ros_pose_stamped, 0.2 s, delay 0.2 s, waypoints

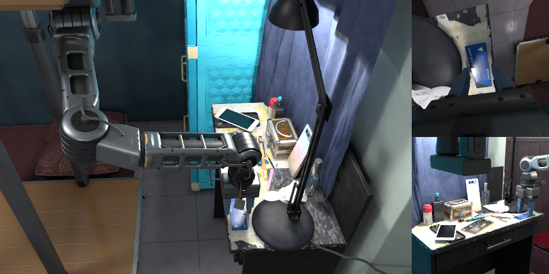R 740 -382 25, 0 0 -100, -100 0 0, 50. Camera 603 -993 864, 5 73 -68, 100 -7 1
pose: {position: {x: 0.7396, y: -0.3822, z: 0.0247}, orientation: {x: 0.707, y: -0.707, z: 0.000, w: 0.001}}
gripper: {position: 0.0500}

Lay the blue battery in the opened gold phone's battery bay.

pose: {position: {x: 0.7396, y: -0.3826, z: 0.0129}, orientation: {x: 0.708, y: -0.706, z: 0.001, w: 0.001}}
gripper: {position: 0.0492}
